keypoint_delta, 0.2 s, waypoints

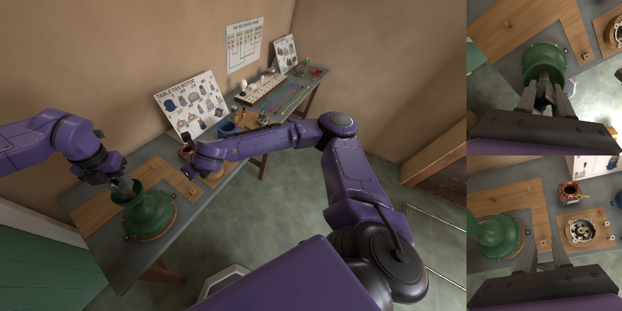R -154 465 337, -45 82 36, 62 0 78, 30. L -336 410 241, 0 100 1, 98 0 20, 33. Base. Camera 1432, 0 75 66, 100 0 0

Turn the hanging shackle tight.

R500500500 L500500500486501472510500525 B500500500
